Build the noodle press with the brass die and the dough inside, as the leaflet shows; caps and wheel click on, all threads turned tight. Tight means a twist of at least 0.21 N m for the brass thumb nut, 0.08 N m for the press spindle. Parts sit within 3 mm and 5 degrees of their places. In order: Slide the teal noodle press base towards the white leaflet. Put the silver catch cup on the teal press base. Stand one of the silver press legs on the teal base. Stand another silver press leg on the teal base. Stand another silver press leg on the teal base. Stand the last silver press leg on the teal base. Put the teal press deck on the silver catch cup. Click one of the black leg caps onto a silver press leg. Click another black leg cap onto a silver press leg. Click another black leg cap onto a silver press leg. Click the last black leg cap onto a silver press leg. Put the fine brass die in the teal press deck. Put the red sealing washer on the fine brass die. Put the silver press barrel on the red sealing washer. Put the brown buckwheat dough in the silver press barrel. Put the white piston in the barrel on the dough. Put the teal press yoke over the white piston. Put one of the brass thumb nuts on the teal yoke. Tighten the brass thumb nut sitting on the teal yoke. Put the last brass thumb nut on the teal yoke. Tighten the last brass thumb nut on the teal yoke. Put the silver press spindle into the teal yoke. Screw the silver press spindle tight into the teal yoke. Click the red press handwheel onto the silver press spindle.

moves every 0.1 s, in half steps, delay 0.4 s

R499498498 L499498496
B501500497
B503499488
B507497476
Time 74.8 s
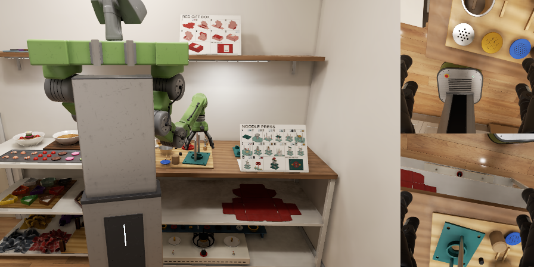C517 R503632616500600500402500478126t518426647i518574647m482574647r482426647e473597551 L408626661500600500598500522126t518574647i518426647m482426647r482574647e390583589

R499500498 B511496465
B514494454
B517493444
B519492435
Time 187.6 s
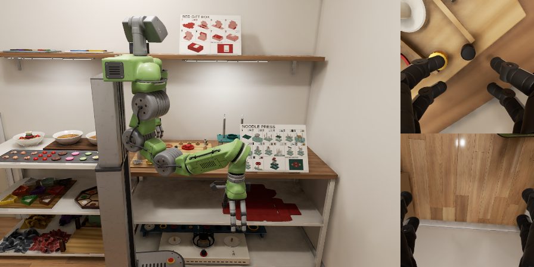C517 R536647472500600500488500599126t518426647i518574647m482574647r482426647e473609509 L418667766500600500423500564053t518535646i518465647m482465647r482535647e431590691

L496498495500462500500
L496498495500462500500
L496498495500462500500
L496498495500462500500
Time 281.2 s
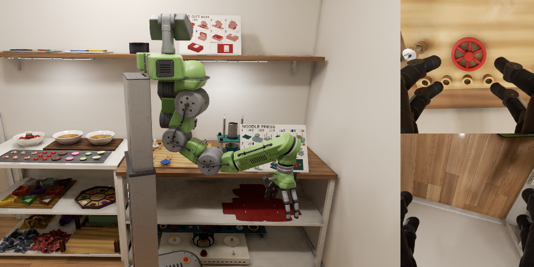C517 R584647492500600500468500595126t518426647i518574647m482574647r482426647e516610515 L478638731501600499401501513063t518540646i518461646m482461646r482539647e469592656

L411528515500538500500
L411530515500536502500
L411530515502536502500
L412530517502536502500
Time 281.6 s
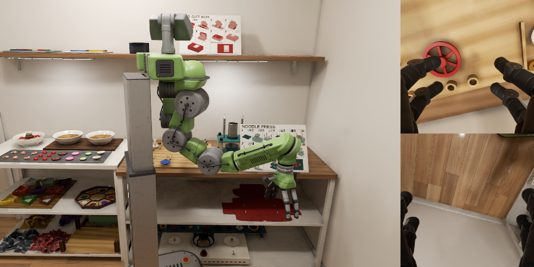C517 R584647492500600500468500595126t518426647i518574647m482574647r482426647e516610515 L460645735500600500408500539063t518540646i518461646m482461646r482539647e462593659

L412528517502538502500
L413528515500536500500
L427524512500530500500e466506522
L442518508502524502500
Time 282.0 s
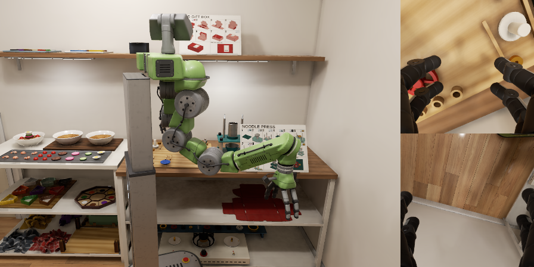C517 R584647492500600500468500595126t518426647i518574647m482574647r482426647e516610515 L444651738500600500419500559063t518540646i518461646m482461646r482539647e457593662

L468510505502514502500
hold
L500498498
hold
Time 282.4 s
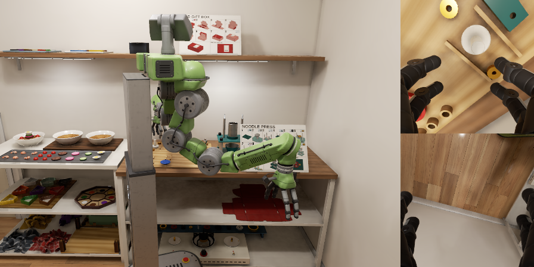C517 R584647492500600500468500595126t518426647i518574647m482574647r482426647e516611515 L426658741500600500437501578063t518540646i518461646m482461646r482539647e448593668

hold
L500498498
hold
L502498500
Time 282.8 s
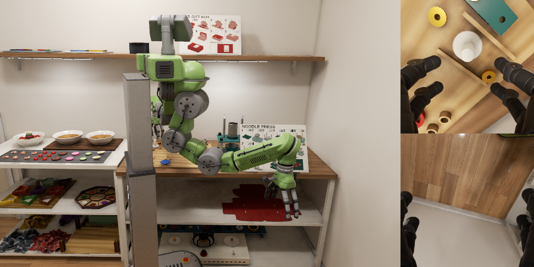C517 R584647492500600500468500595126t518426647i518574647m482574647r482426647e516611515 L424658742500600500439500579063t518540646i518461646m482461646r482539647e447593668

hold
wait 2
L497514497t500494500i500506500m500506500r500494500
L497532497t500489500i500511500m500511500r500489500
L497540497t500488500i500512500m500512500r500488500
